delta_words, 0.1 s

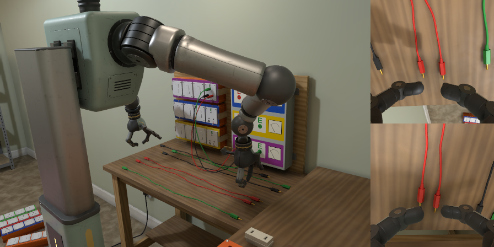R 195 551 1055, 7 99 9, 54 -12 84, 20, tips 0 -20 129, 23 102 129, 0 19 131, -23 103 129. L -259 529 1481, 8 99 8, -85 11 -51, 21, tips 0 20 129, 23 -102 129, 0 -18 131, -23 -102 129. Base. Camera 626, -2 28 96, 100 6 0

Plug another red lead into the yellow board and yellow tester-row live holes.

R left 3 down 16 near 10 tipnear 1 cw 8 tipleft 2 open 1t500500500i500500500m500500500r500499501 L left 12 down 31 away 1 tipnear 1 ccw 8 tipleft 1 open 1t500500500i500500500m500500500r500500500 B500500500
